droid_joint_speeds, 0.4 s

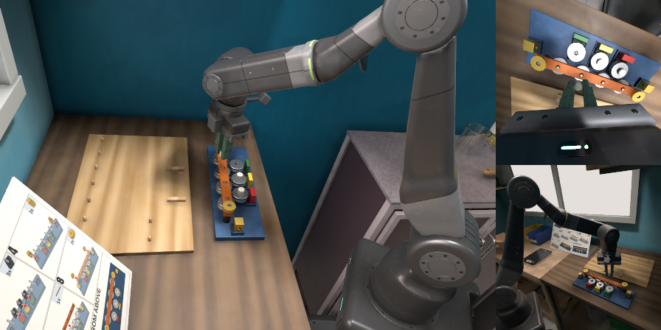R joints 4 37 83 0 61 -59, 561 -103 954, 0 1 -100, -82 58 0, 15. Torso joints 443. Base. Camera 335 555 1509, 18 -75 -64, -92 -36 17

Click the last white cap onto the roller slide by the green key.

[0.20, -0.03, 0.15, 0.00, -0.13, -0.20, 1.00, 0.000, 0.000, 0.000, 0.000]
